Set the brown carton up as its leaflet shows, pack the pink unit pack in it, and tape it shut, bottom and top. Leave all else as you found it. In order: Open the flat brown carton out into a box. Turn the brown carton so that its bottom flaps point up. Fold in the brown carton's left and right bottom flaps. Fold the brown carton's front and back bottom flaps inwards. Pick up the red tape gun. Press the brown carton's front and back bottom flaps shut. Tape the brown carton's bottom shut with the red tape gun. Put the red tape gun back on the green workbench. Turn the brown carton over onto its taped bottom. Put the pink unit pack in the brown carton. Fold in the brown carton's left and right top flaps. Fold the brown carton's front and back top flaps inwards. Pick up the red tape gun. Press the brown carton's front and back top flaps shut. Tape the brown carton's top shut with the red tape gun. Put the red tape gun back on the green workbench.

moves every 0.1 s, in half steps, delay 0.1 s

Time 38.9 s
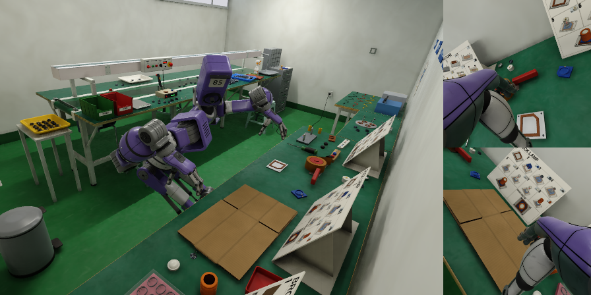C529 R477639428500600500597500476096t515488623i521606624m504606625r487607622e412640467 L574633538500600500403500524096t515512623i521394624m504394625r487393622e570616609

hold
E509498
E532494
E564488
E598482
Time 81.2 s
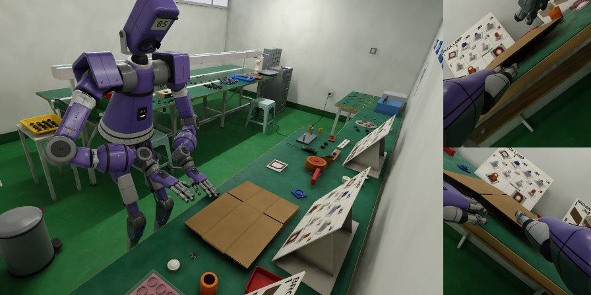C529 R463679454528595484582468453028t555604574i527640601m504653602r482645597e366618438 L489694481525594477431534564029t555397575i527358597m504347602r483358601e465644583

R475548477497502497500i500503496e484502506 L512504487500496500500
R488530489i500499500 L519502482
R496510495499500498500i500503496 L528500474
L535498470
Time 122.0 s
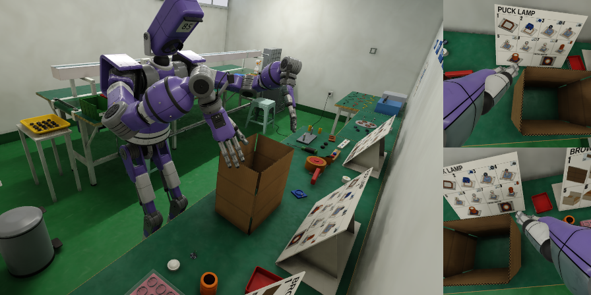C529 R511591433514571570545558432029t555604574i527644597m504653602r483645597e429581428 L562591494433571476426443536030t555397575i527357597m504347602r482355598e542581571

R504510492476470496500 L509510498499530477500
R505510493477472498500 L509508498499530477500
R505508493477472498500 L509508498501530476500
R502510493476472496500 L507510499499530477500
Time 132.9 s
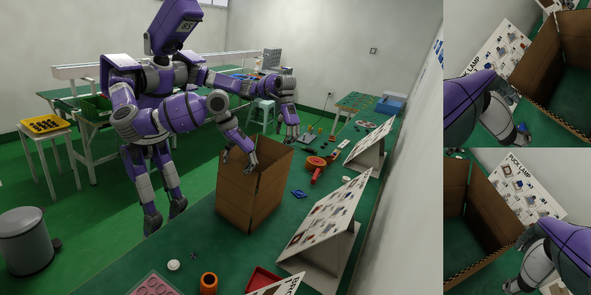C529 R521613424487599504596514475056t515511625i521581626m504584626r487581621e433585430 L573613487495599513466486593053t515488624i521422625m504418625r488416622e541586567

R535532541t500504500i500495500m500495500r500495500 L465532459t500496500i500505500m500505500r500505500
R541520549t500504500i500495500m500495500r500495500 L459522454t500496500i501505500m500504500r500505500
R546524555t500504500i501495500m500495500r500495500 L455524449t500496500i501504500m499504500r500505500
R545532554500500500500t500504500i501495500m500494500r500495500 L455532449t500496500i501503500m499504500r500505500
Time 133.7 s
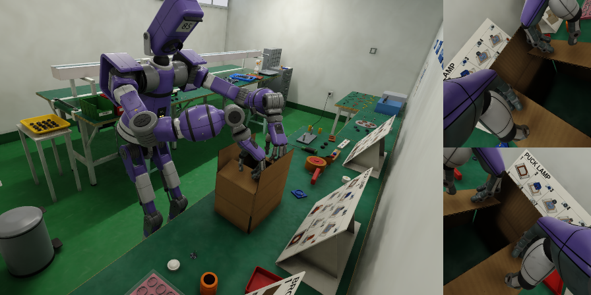C529 R535628441487599504596513474030t515521625i520561625m504570626r487568621e445592439 L559628470495599513466486593029t515478624i521440624m504429625r488429622e536594556

R512574514t500505500i500498501m500495500r500496500 L491572489t500496500i500501501m500504500r500505500
R503572503t500506500i500495500m500496501r500496500 L500570500t500496500i500504500m500503501r500505500e492524506
R488572489t500506500i500494500m500496501r500496501 L509572514t500496500i500504500m500504501r500504501
R482566481t500506500i500494500m500495500r500497501 L516568523t500495500i500504500m500504500r500503501
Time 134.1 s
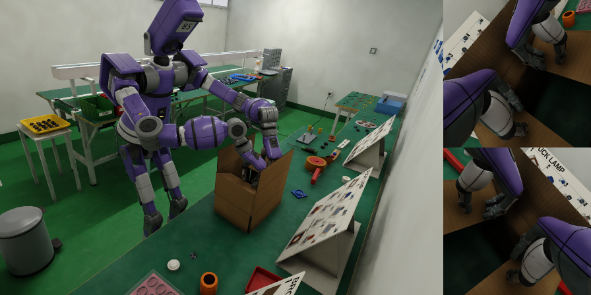C529 R538641444487599504596513474018t515527625i521558626m504563625r488562620e446598442 L556641466496599513466486593021t515474624i521441625m504435625r488437621e534600555

R485542482t500506500i500494500m500494500r500497501 L515544518t500495500i500504500m500505500r500504500
Rt500506500m500494500r500496500 Lt500495500i500505500m500505500r500505500
R497504497t500506500m500494500r500496500 Lt500495500i500505500m500505500r500505500
Rt500506500m500495500r500495500 L501502502t500495500m500505500r500505500
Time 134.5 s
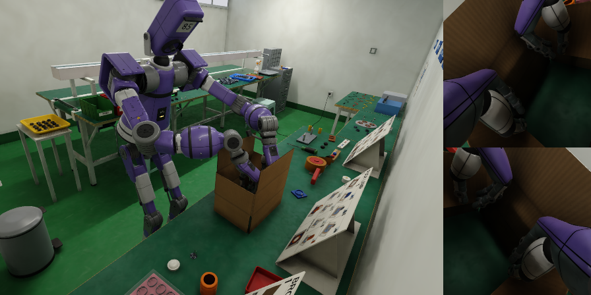C529 R536650442487599504596513475003t515535625i521551626m504556626r488558622e443602442 L558650469495599513466486593009t515468624i521446625m504440625r488441622e533603557

Rt500506500r500495500 Lt500495500m500505500r500506499
R499502498t500503499i500499499m500498499r500495500 Lt500495500m500505500r500506499
Rt501509497i499495498m500497498 Lt499495500m500505500
Rt502518492i499489495m501495497 Lt500495500m500503500
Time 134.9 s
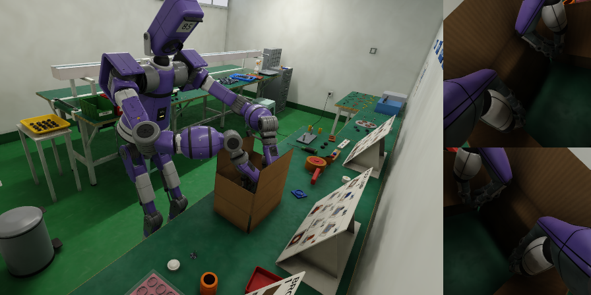C529 R535651442487599504596513475000t515540625i521551626m504551626r488554622e443602442 L558651469495599513466486593000t515462625i521450625m504447625r488445622e533603557

Rt504531484i498482491m501491495 Lt500496498i500503499m500501499
Ri498481491 Lt501488495i499507497m500503498
Lt503477490i498514494m501506497
Lt504469485i498519491m501509496
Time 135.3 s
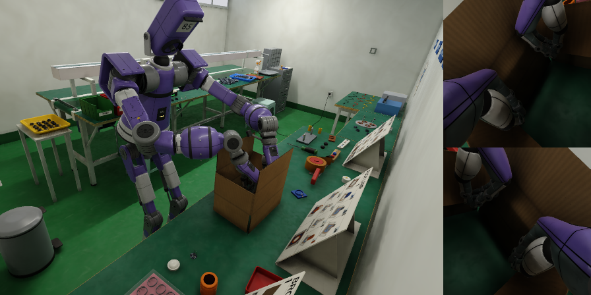C529 R535651442487599504596513475000t514545623i522550625m504549624r488553622e443602442 L558651469495599513466486593000t515459624i521449626m504450624r488446622e533603557

hold
hold
hold
Lt504479489i498517492m501506496
Lm501506497
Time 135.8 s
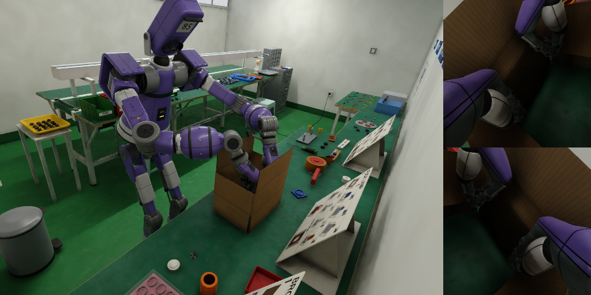C529 R535651442487599504596513475000t514545623i521551626m504549624r488553622e443602442 L558651469495599513466486593000t514454623i521449626m504451625r488446622e533603557

Lt504478488m501507496
Lt504474486i496518491m500508496
hold
hold
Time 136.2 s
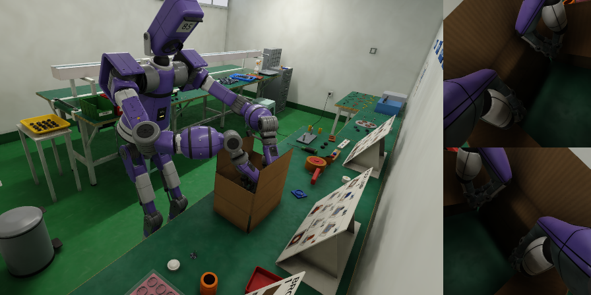C529 R535651442487599504596513475000t514545623i521551626m504549624r488553622e443602442 L558651469495599513466486593000t514453622i522450625m504451625r488446622e533603557

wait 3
Li499519491
hold
R501490502 L499490498
R506456510 L491456492
R508420519500502500500 L484418487500502500500r500502500
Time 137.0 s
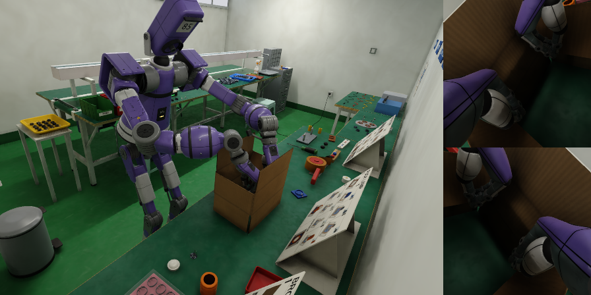C529 R536649442487599504596514474000t514545623i521551626m504549624r488552622e443602442 L558649469495599513466486593000t513453622i521449626m503451625r488447622e533603557

R502400512 L488400492
R494400499e507450484 L497400500
R494398492e506446485 L504396505
R495396494e508446488 L505392506
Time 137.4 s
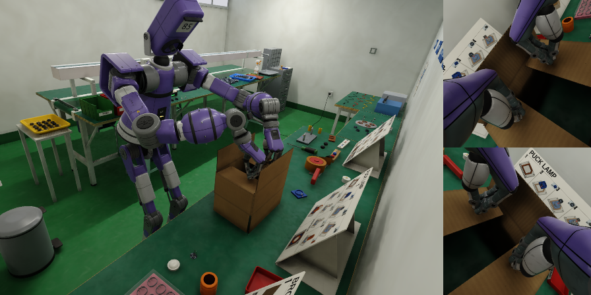C529 R536629443487599504595513473000t514545623i521551626m504549624r488551622e445594440 L556629468496599513467486593000t513453622i521449626m503451625r488449622e536596555

R494398502 L506392501499500498500
R491408511500500500500 L506404492496502498500
R479428528499502496500 L513424478490504498500
R465450545498502494500 L523448465483504496500
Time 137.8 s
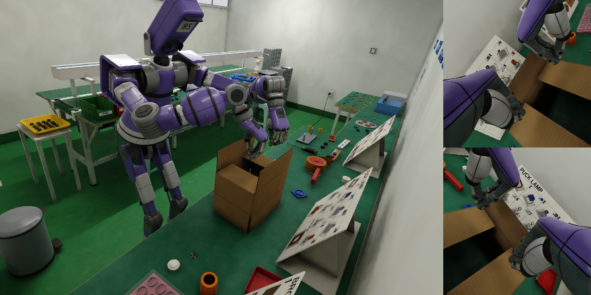C529 R534608445488599504596513473000t514546623i521551626m504549624r488551622e447584438 L558607467497599511468489594000t513453622i521449626m503451625r488449622e538585553

R450478565498504494500 L533474452475504492500
R439494580498504491500 L539490441470506492500
R432506588497504490500 L544502437467508491500
R437512584498504491500e475518492 L542510439468506490500
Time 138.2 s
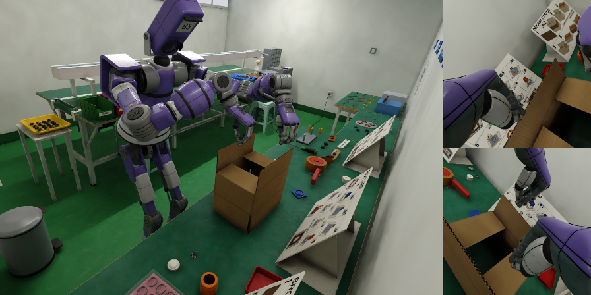C529 R523604459495600502595506471000t514546622i521551626m504549624r488551622e442585435 L565602456501600493471507596000t513453622i521449626m503451625r488449622e537583548

R447526570499504493500 L537528448471504490500
R460542555499502496500 L526546460478504492500
R483556527 L512560483488502495500
R502558506500500500500 L496562498e498536520
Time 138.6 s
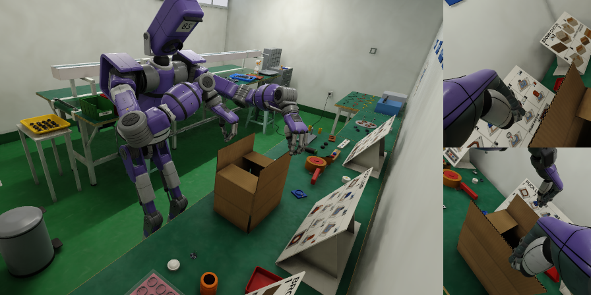C529 R513610472500600500595500468000t514546622i521551626m504549624r488551622e437590433 L572608445506597475476525594000t513453622i521449626m503451625r488449622e534587544

R518544485 L482550515
R529530473 L469530526503500500500
R542520463 L463520534508500504500
R545520460 L460524536511500504500
